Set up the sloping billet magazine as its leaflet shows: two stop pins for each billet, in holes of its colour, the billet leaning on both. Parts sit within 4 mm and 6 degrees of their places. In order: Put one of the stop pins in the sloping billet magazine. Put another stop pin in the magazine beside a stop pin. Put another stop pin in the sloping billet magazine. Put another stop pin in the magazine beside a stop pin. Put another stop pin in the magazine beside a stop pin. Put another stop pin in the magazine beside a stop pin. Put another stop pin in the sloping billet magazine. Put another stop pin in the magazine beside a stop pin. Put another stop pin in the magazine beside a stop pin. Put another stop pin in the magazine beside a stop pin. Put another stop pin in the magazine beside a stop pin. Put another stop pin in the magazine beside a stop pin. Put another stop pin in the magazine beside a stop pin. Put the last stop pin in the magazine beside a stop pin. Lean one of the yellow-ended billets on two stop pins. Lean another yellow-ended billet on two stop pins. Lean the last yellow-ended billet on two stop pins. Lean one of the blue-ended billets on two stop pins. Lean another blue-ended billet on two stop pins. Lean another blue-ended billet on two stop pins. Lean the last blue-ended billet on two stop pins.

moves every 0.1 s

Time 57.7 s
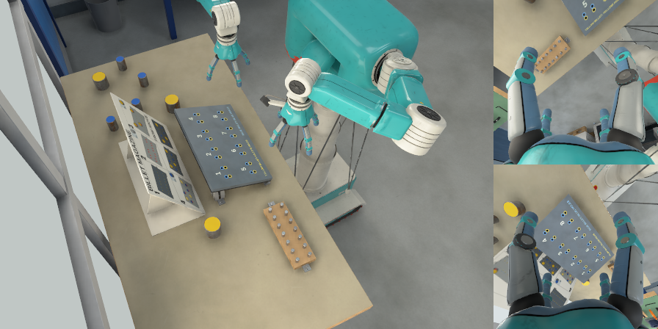C557 R485748506500600500549500413126t500427623i572500623m500572623r428500623e467712574 L534731428500600501451499587126t500573623i573500623m500427623r427500623e600690401

R501499501 L501499501
B500500495
B500500481
B499500462
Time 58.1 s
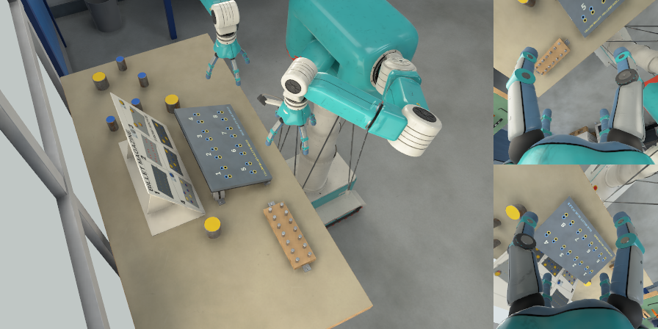C557 R485748509500600500546500411126t500427623i572500623m500572623r428500623e468712576 L530731430500600501454499589126t500573623i573500623m500427623r427500623e597690400

L500498501 B499499447
L499498501 B499497442
R499499501 B500496441
B500494448
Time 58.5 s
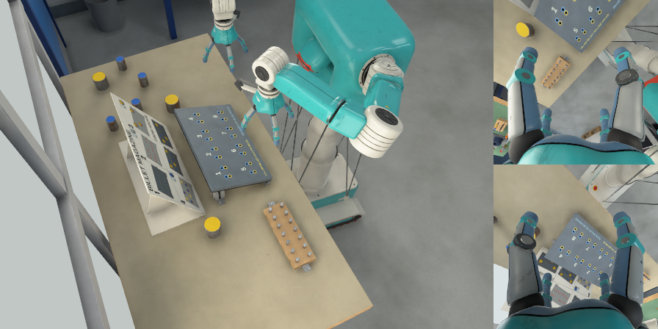C557 R482748526500600500530500405126t500427623i572500623m500572623r428500623e477712594 L513731440500600501470499595126t500573623i573500623m500427623r427500623e575690399

B500492463
R501499499 B500490482
hold
R502498499 L503498499
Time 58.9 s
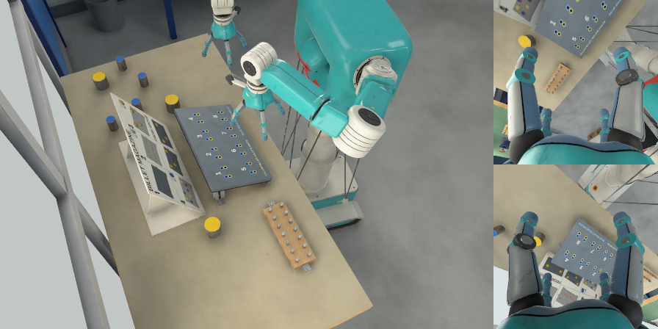C557 R482748530500600500525500403126t500427623i572500623m500572623r428500623e481712600 L509731442500600501474499597126t500573623i573500623m500427623r427500623e566690399

hold
hold
hold
hold
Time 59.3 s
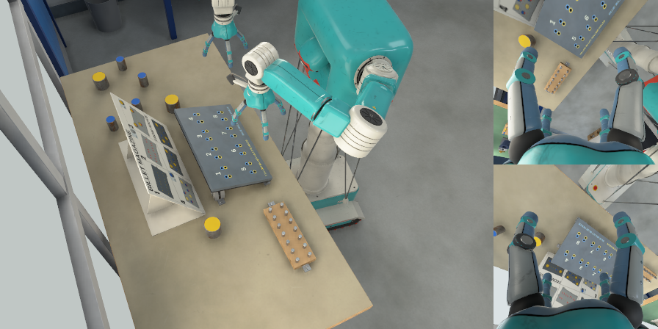C557 R482748530500600500525500403126t500427623i572500623m500572623r428500623e482712600 L509731442500600501474499597126t500573623i573500623m500427623r427500623e566690399

L502499501
hold
hold
R501502511e501497512 L504509496500498500500t500498500i498500500m500502500r502500500 B500500500
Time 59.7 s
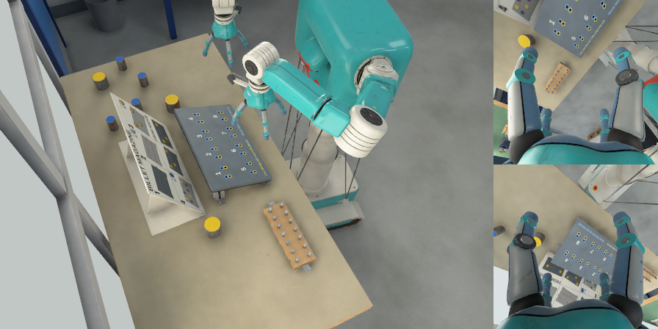C557 R482748531500600500525500403126t500427623i572500623m500572623r428500623e482712600 L509731443500600501474499597126t500573623i573500623m500427623r427500623e566690399

R502506525e503494528 L508520491500496500500t500490500i490500500m500510500r510500500
R503509539e506497542 L513531487500492500500t500488500i488500500m500512500r512500500
R502512547 L514540483500487500500t500490500i489500500m500511500r511500500
R501515551 L514545482500484500500t500493500i489500500m500511500r511500500
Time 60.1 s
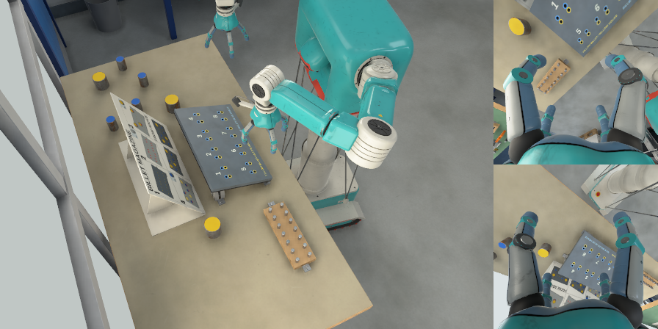C557 R483753549500600500525500403126t500427623i572500623m500572623r428500623e484711617 L514747436500600501460499592106t500560623i560500623m500440623r440500623e573695395

R502515552 L514544484500482500500t500494500i489500500m500511500r511500500
R503513549 L513542485499481501500t500495500i489500500m500511500r511500500
R503511541 L512540486499482501500t500494500i489500500m500511500r511500500
R502508531 L511539486500482500500t500493500i489500500m500511500r511500500
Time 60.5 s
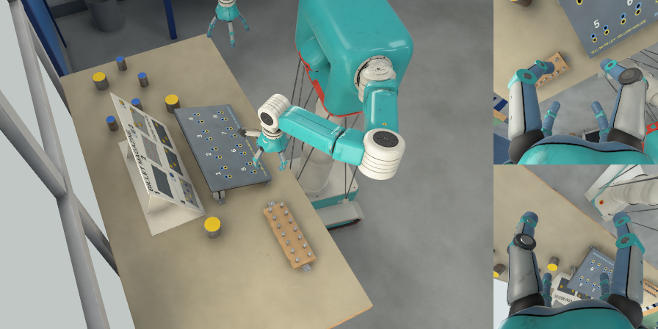C557 R483759568500600500525500403126t500427623i572500623m500572623r428500623e492714638 L520766430500600500436500577085t500553624i546500624m500454624r454500624e579701391

R501505525 L511539486500482500500t500492500i488500500m500512500r512500500
R501506531 L512539485500482500500t500492500i488500500m500512500r512500500e510507496
R502509541 L514539484500482500500t500492500i488500500m500512500r512500500e511507496
R502512549 L514541483500482501500t500490500i487500500m500513500r513500500
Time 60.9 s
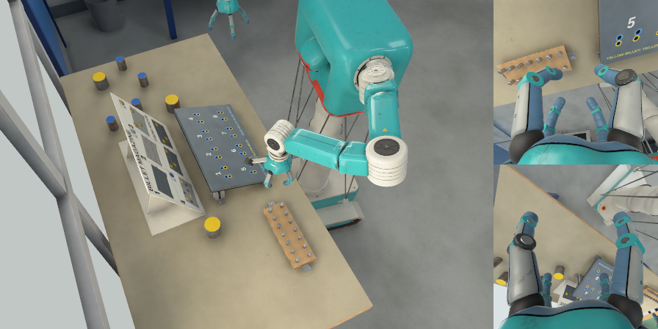C557 R483763584500600500525500403126t500427623i572500623m500572623r428500623e502714651 L525784423500600500417500556061t500542624i533500624m500467624r467500624e584705389

R502513552 L514543483499482501500t500488500i487500500m500513500r513500500
R502513551 L512543485499484500500t500487499i494500499m500506499r506500499
R502512548 L509539489500488500500t500487499i495500499m500505499r505500499
R502509538 L506529493500493500500t500496499i493500498m500507498r507500498
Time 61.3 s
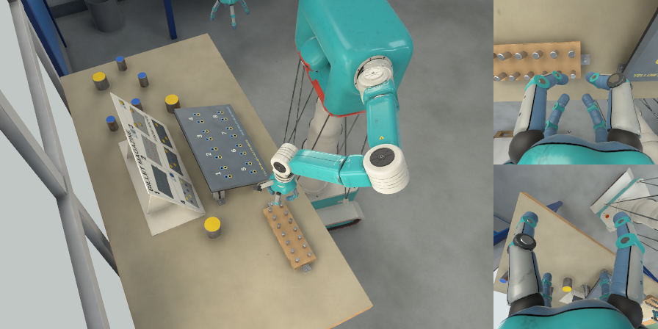C557 R484769606500600500525500403126t500427623i572500623m500572623r428500623e521709665 L530802417500600500407500537037t500527623i523500623m500477623r477500623e585712388

R502506526 L504518496500496501500t500488495i478500490m500522490r522500490
R501503513 L502510498t500496500i500500501m500500501r500500501
L501505499t500498501m500494502r494500502
L500501500i509500504m500491504r491500504
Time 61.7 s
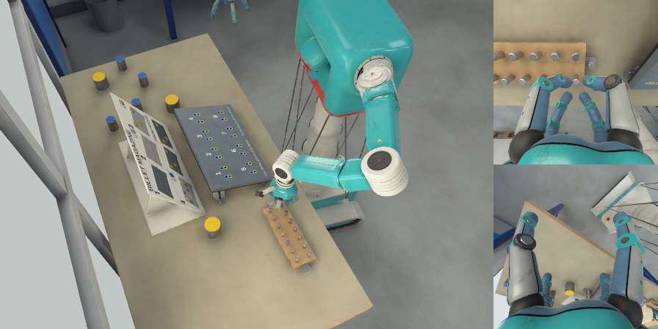C557 R484771610500600500525500403126t500427623i572500623m500572623r428500623e527706668 L531807416500600500406500535028t500522622i519500623m500481622r481500622e585715387

Lt500500501i505500501m500495501r495500501
L500499500m500498501r498500501
L500499501
hold
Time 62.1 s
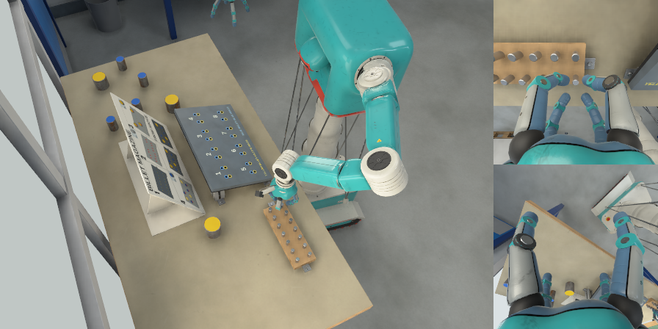C557 R484771610500600500525500403126t500427623i572500623m500572623r428500623e526706668 L530807416500600500406499535030t500522623i522500623m500478623r478500623e585715387

hold
hold
R501498501
hold
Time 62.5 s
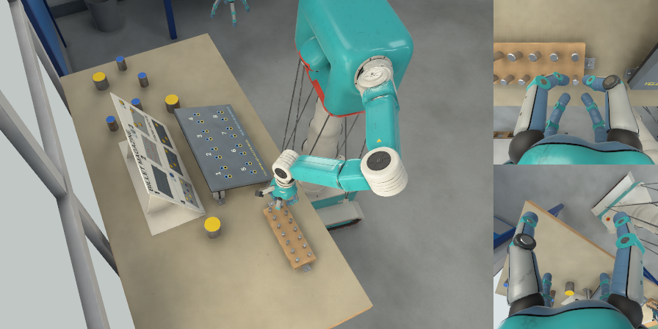C557 R484771611500600500525500403126t500427623i572500623m500572623r428500623e526706668 L530807417500600500406499535030t500522623i522500623m500478623r478500623e585715387

L501497500
hold
hold
L501499500
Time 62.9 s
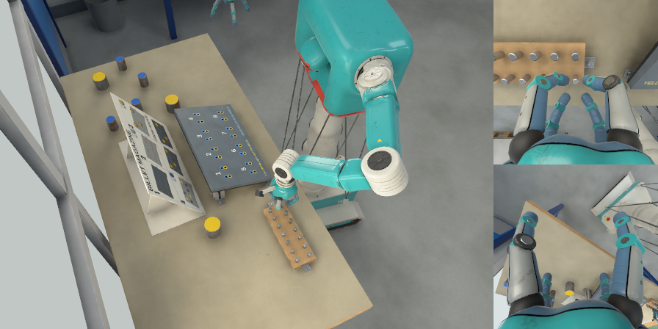C557 R484771611500600500525500403126t500427623i572500623m500572623r428500623e527706668 L530806416499600500406499535030t500522623i522500623m500478623r478500623e585715387

hold
L501500500t500496500i496500500m500504500r504500500
L502507500t500497499i496500499m500505498r505500498
L502515500t500493497i489500496m500512495r512500495
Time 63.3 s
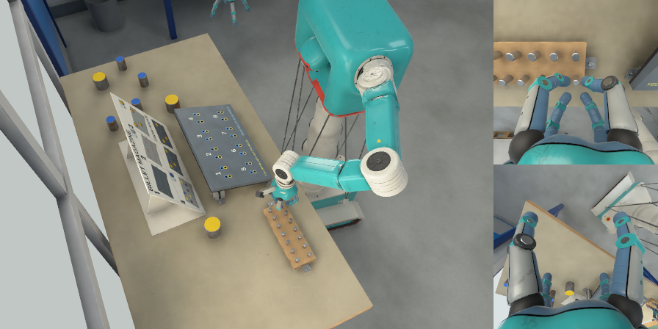C557 R484771611500600500525500403126t500427623i572500623m500572623r428500623e527706668 L531809416500600500406500535023t500519622i519500622m500482622r482500622e585715387

L501517500t500496500i496500500m500505500r505500500
L501514500
L501507501t500499502i499500502m500500502r500500502
R501499500 Lt500497501i497500501m500503501r503500501
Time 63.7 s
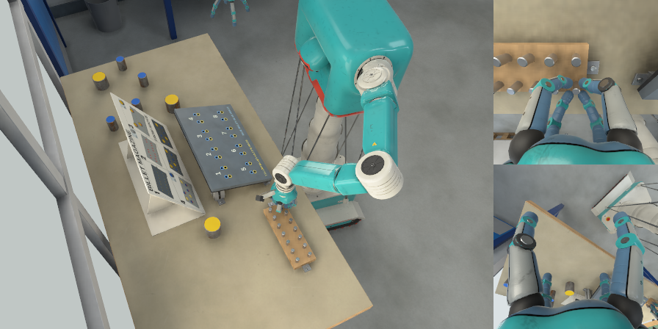C557 R484771611500600500525500403126t500427623i572500623m500572623r428500623e527706668 L531814417500600500406500535016t500515623i515500623m500486623r486500623e583719387

L501499500t500496500i496500500m500504500r504500500
Lt500495500i495500500m500505500r505500500
Lt500495500i495500500m500505500r505500500
Lt500499499i498500499m500502499r502500499
